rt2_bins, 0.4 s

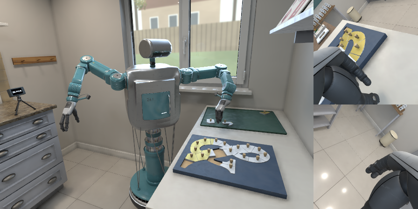R 198 -540 122, -5 0 -100, 88 -47 -5, 96, tips 15 -12 123, 21 106 124, 4 106 125. L 354 356 78, 0 0 -100, -60 80 0, 9, tips 15 -30 124, 15 -64 126, 7 -44 74. Base. Camera 1316 -299 527, -93 24 -28, 26 96 -4

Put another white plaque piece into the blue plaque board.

0 128 128 128 128 128 128 0 128 128 128 128 128 128 128 128 128 97 167 128 128 127 70 229 128 128 128 128 128 128 128 128 128 128 128 128
